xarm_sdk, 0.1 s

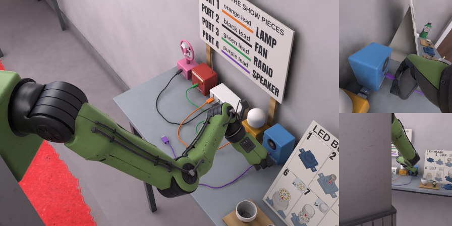R 380 -594 19, 26 -24 -93, -68 -74 0, 0, tips 18 35 106, 19 58 108, 6 43 74, -10 40 66. Base. Camera -427 -587 1127, 64 22 -74, 24 -97 -8
arm.set_servo_cartesian([380.5, -593.6, 19.0, -180.0, -20.8, -42.5])
arm.set_gripper_position(1)
arm.move_thumb(17.9, 35.4, 106.3)
arm.move_index(18.8, 57.9, 107.6)
arm.move_middle(6.4, 43.1, 73.7)
arm.move_ring(-9.9, 40.3, 65.7)
base.move(0.0, 0.0, 0.0)

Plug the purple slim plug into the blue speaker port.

arm.set_servo_cartesian([381.6, -593.2, 16.4, -180.0, -20.1, -42.5])
arm.set_gripper_position(0)
arm.move_thumb(17.9, 34.8, 106.4)
arm.move_index(18.5, 54.9, 107.7)
arm.move_middle(6.3, 43.7, 73.1)
arm.move_ring(-9.9, 40.3, 65.8)
